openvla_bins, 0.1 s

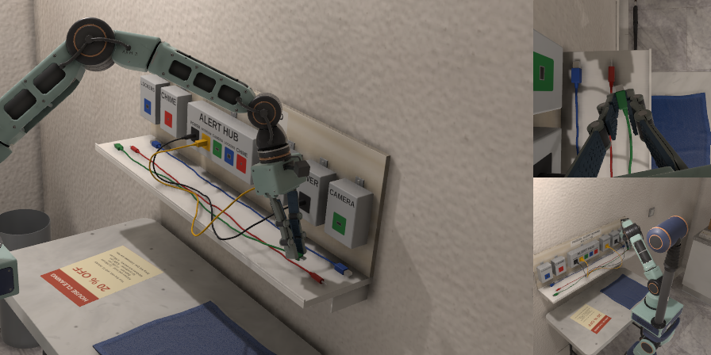R 56 139 1591, 21 96 19, -62 28 -73, 15. Base. Camera 835, 7 -91 -41

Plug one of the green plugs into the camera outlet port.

130 126 126 129 114 122 0 128 128 128
